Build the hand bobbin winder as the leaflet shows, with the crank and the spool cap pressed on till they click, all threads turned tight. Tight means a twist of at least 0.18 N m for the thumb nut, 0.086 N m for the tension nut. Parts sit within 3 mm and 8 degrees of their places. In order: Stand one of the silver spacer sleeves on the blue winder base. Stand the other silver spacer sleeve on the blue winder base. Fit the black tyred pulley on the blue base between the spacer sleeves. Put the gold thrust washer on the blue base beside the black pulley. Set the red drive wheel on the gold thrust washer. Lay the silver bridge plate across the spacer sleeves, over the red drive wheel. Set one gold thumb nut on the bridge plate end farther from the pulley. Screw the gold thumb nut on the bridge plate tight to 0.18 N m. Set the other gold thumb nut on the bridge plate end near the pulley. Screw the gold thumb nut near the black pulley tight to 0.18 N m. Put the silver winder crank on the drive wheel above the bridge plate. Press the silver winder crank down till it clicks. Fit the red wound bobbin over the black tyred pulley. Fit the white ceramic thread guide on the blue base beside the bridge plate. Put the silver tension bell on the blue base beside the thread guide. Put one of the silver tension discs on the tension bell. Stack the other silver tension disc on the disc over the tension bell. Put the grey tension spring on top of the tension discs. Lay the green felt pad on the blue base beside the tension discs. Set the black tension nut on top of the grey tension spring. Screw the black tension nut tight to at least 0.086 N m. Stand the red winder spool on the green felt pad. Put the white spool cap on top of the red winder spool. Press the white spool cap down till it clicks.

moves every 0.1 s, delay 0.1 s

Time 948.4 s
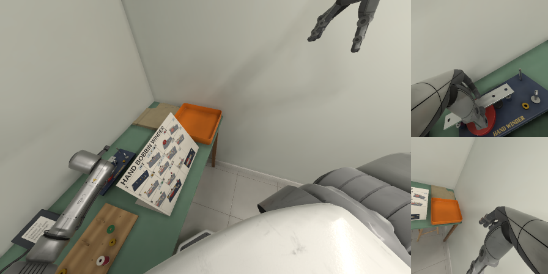C548 R598527371500600500455500589104t509490633i525612635m507613635r489613631e645537296 L368662336505599513595499469012t517468622i518429624m507451568r489454561e391622233

L500503498504499504500
L500502499503499503500
hold
hold
hold
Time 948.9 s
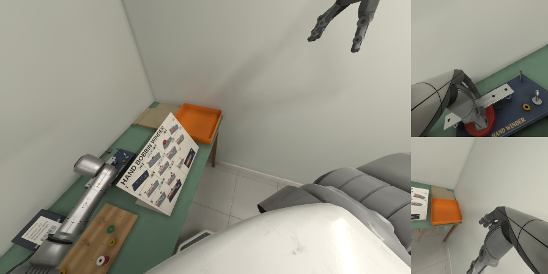C548 R598527371500600500455500589104t509490633i525612635m507613635r489613631e645537296 L368663337499598518595506470012t517468622i518429624m507451568r489454561e393624231

hold
L499501498
L499502498
L500502498
L500502499
L500502499
